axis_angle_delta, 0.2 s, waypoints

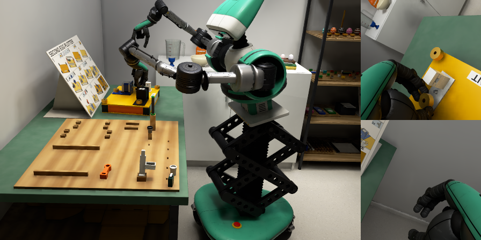R 481 -418 1053, 0 0 -100, 92 -39 0, 26, tips 15 26 124, 24 68 125, 7 67 125, -10 40 66, -22 39 59. L 526 -129 914, 14 -11 -98, 64 77 1, 16, tips 17 -30 124, 23 -63 125, 6 -60 124, -9 -40 59, -21 -40 53. Base. Camera 690 1401 1378, -22 -90 -38, -97 22 3

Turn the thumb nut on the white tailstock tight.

right position: 0.0 -0.1 0.0; rotation: 0.97 0.22 0.09 0.1; thumb: 0.0 0.0 0.0; ring: 0.0 0.0 0.0; little: 0.0 0.0 0.0
left position: -0.1 -0.3 0.1; rotation: 0.00 0.00 1.00 16.4; gripper: 1.6; thumb: 0.0 0.1 0.0; index: 0.0 0.0 0.0; middle: 0.0 -0.1 0.0; ring: 0.0 0.0 0.0; little: 0.0 0.0 0.0
base: 0.0 0.0 0.0
